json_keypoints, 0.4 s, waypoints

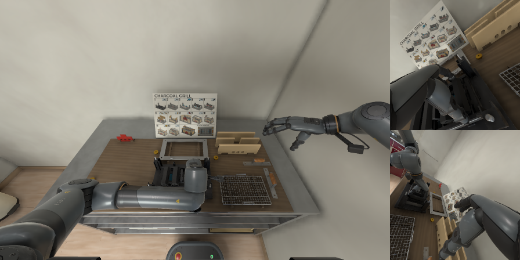R 468 -334 303, 15 26 -95, 48 82 30, 96, tips 17 -13 122, 29 106 123, 6 107 125, -18 107 121. L 425 -7 91, -1 0 -100, -99 -12 1, 57, tips 16 5 124, 28 -93 125, 6 -45 64, -14 -43 56. Base. Head 0 45. Camera 131 0 693, 71 0 -71, 0 -100 0
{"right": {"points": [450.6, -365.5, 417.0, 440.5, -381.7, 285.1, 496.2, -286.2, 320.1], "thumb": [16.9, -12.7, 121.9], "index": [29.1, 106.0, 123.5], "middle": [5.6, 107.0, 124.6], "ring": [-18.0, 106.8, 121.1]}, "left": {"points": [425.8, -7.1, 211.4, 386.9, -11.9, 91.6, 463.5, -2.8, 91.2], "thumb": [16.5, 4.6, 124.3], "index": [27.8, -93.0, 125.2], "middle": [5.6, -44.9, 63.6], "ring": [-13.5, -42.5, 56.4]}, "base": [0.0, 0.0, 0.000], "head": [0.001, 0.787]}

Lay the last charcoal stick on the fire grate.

{"right": {"points": [450.5, -365.3, 417.1, 440.5, -381.5, 285.2, 496.2, -286.0, 320.2], "thumb": [16.8, -12.7, 121.9]}, "left": {"points": [425.7, -7.6, 209.4, 386.0, -12.5, 89.6, 464.3, -3.2, 89.2], "thumb": [16.5, 5.7, 124.2], "index": [27.8, -94.1, 125.2], "ring": [-13.4, -42.6, 56.3]}, "base": [-0.1, 0.0, 0.000], "head": [0.002, 0.789]}
